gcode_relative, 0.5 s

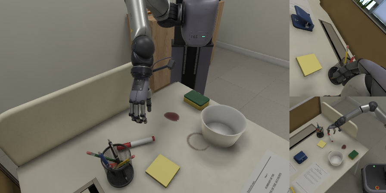R 644 -212 885, 5 13 -99, 97 -23 2, 40, tips 13 13 104, 18 65 106, 4 66 105, -11 66 102. Camera 1034 -151 1262, -78 -13 -61, -12 99 -5

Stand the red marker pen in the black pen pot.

G91 G1 X6.2 Y-25.3 Z-21.1 A-2.1 B1.0 C19.8 S40.4
